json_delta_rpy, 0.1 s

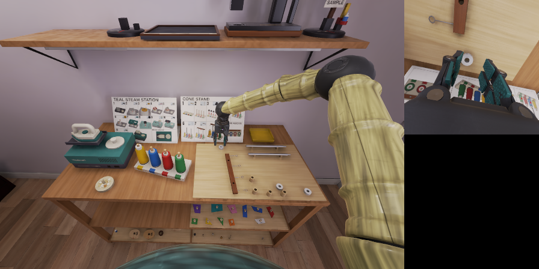R 839 -62 73, 0 0 -100, 0 100 0, 46. Base. Camera 135 4 742, 75 5 -66, 6 -100 0

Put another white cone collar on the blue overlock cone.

{"arm": {"position": {"x": 0.2, "y": -1.1, "z": -1.3}}}
